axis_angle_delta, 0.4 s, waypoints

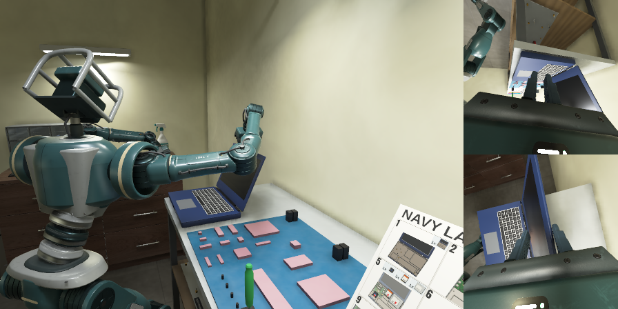R 525 -417 242, 39 32 -86, 64 -77 0, 45. L 536 -7 121, -27 -68 -69, 79 -56 25, 15. Base. Camera -634 -749 490, 93 31 -21, 32 -95 -1

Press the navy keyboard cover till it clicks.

right position: -1.0 1.1 0.4; rotation: 0.50 0.54 0.68 0.2; gripper: 4.4
left position: 0.0 0.0 0.0; rotation: 0.35 0.63 -0.69 0.7
base: 0.0 0.0 0.0
